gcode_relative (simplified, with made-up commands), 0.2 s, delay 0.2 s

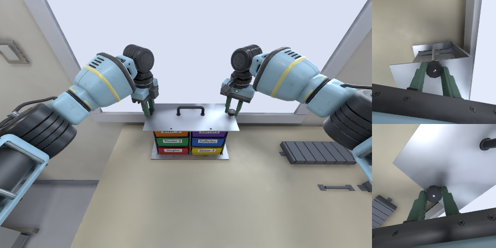R 621 -187 215, -1 0 -100, 54 84 -1, 30. L 621 148 215, 1 1 -100, 94 -33 0, 30. Base. Head 0 44. Camera 151 1 596, 72 0 -69, 0 -100 0

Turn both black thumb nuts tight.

T1 G91 G1 X0.2 Y-0.4 Z-0.2 A-0.2 B-0.4 C-24.9 S0.0
T2 G91 G1 X0.0 Y0.0 Z0.0 A-0.2 B0.2 C-24.7 S0.0
